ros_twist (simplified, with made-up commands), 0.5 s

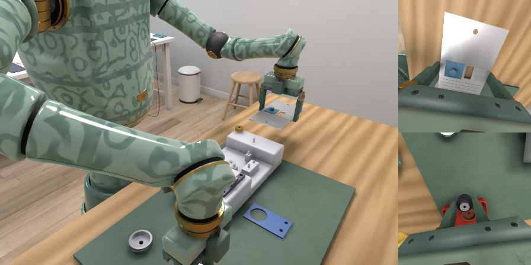R 471 -415 78, 0 0 -100, 34 94 0, 36. L 543 159 118, 0 -1 -100, 94 -34 0, 106. Base. Camera 561 -682 513, -28 82 -51, 95 32 0

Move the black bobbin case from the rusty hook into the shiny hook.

right_twist: {linear: {x: -0.196, y: 0.075, z: -0.012}, angular: {x: 0.00, y: 0.00, z: 0.00}}
right_gripper: {position: 0.023}
left_twist: {linear: {x: 0.000, y: 0.000, z: 0.000}, angular: {x: 0.00, y: 0.00, z: 0.00}}
left_gripper: {position: 0.095}
cmd_vel: {linear: {x: 0.000, y: 0.000}, angular: {z: 0.000}}
